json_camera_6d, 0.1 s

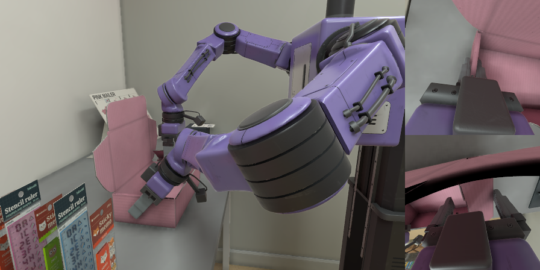R -87 78 870, 1 97 23, 21 -23 95, 94. L -153 175 651, -64 70 31, 21 -23 95, 13. Base. Camera 358, -1 -97 -23
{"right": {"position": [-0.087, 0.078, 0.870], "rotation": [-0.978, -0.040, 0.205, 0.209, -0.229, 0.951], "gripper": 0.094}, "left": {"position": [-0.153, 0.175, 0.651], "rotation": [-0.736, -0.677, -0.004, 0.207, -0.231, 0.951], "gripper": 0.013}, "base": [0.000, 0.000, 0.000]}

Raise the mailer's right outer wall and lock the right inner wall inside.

{"right": {"position": [-0.087, 0.078, 0.887], "rotation": [-0.978, -0.037, 0.204, 0.207, -0.227, 0.952], "gripper": 0.094}, "left": {"position": [-0.157, 0.191, 0.656], "rotation": [-0.743, -0.670, -0.004, 0.208, -0.236, 0.949], "gripper": 0.009}, "base": [0.000, 0.000, 0.000]}
